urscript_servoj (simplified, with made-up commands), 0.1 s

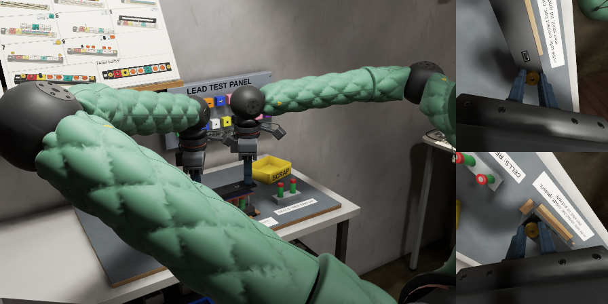R joints 107 38 -98 107 -78 88 -159, 733 -96 129, 0 0 -100, -74 67 0, 22. L joints 122 28 -120 102 116 -73 112, 761 55 129, 0 0 -100, -76 65 0, 22. Torso joints 477. Camera -71 626 656, 72 -58 -39, -64 -77 -3
right: servoj([1.8596, 0.6623, -1.7080, 1.8721, -1.3541, 1.5403, -2.7803])
right: rq_move(204)
left: servoj([2.1341, 0.4884, -2.0857, 1.7765, 2.0184, -1.2695, 1.9577])
left: rq_move(204)
set_torso([0.477])

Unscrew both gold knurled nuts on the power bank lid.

right: servoj([1.8559, 0.6625, -1.7045, 1.8719, -1.3555, 1.5424, -2.8224])
right: rq_move(169)
left: servoj([2.1387, 0.4862, -2.0909, 1.7772, 2.0180, -1.2670, 2.0026])
left: rq_move(169)
